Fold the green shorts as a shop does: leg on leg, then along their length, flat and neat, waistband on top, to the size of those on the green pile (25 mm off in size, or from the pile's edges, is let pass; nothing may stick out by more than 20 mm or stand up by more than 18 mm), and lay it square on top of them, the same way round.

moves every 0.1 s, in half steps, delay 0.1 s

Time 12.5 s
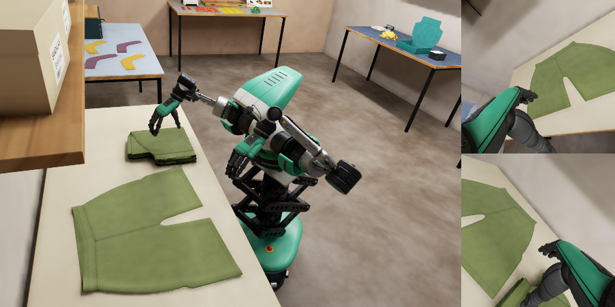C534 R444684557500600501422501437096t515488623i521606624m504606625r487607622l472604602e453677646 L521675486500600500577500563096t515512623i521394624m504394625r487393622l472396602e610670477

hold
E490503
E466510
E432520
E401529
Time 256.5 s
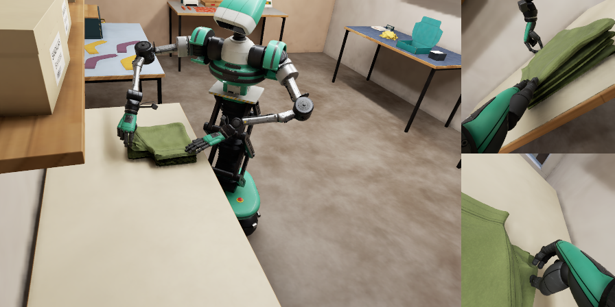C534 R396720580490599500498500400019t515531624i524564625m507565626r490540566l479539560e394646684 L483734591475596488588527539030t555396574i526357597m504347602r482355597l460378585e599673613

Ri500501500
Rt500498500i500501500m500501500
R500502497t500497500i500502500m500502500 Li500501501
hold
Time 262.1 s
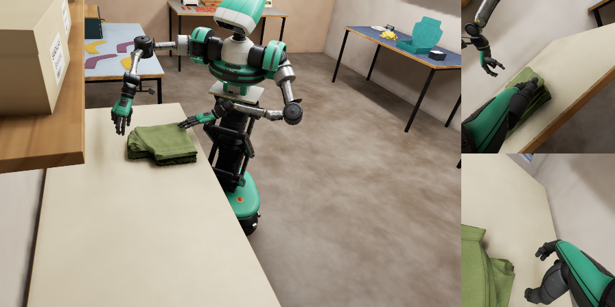C534 R392699577490599502486501401067t515506624i524588626m506588626r490540566l479539560e393638684 L471728633473596495595527517028t555396574i526359600m505347602r482356597l460378585e589682615

R496484498500504500500t500498500i500501500 L500520500
R496486498500504500500i500501500 L500520500
R496488498i500501500m500501500 L501520502
R496488498500502500500 L501520502i500501500
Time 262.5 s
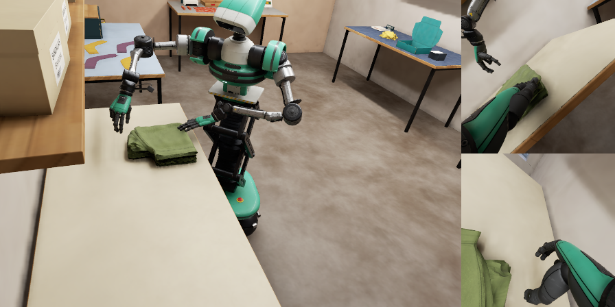C534 R391695577490599502483500401070t515504624i524589626m506589626r490540566l479539560e393637683 L470732634473596495595528517029t555396574i526359600m505347602r482356597l460378585e589683617

R496490498500504500500t500499500i500501500m500501500 L500520500i501500499
R496490498 L502522499i501500499
R494492499500502500500 L502524499i501500498r501500501
R496496498500502500500 L502522499i501500498m500503504
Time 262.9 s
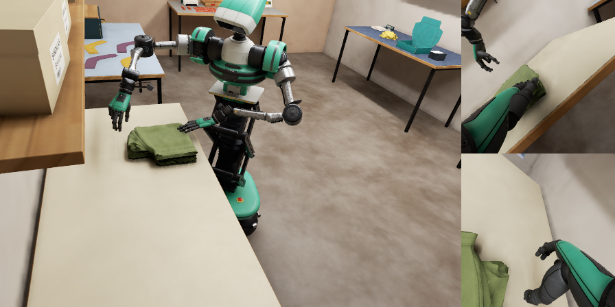C534 R390693576490599502481500402071t515504624i524590626m506590626r490540566l479539560e393637683 L470734634470595495594530517030t555396574i526357598m504345600r482355597l460378585e589685618

R497500500 Li502500497m500504505
Li502500497m500505506r501502503
Li502501498m501506507
Lm500507509r501503504
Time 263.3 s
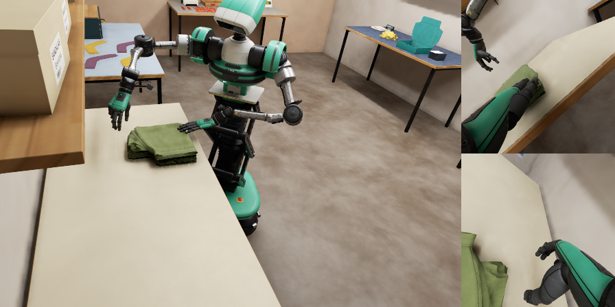C534 R390692576490599502480500402072t515503624i524590626m506590626r490540566l479539560e393637683 L470735634469595494593532517033t555396574i527354593m504343597r482353595l460377585e590685619

Li502499498m500508510
L500512500m500509510
Li501499500e486492485
Li500501502m501510511
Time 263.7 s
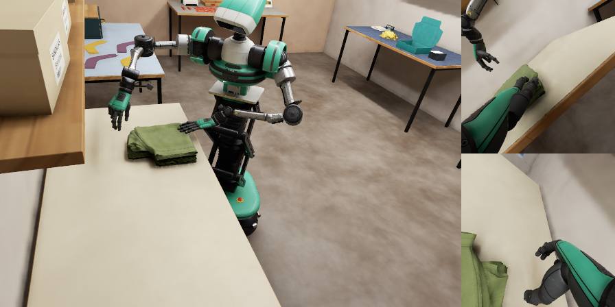C534 R390692576490599502480500402072t515503624i524590626m506590626r490540566l479539560e393637683 L470735634469595494593532517033t555396574i528353590m504343598r482353596l460377585e590686619

Li499502504m501511512r501503503l499500500
Li499504506m501512512r501504504
L500506500i499504507m501512513r501505504
L502498499i499505507m501513513r501505505
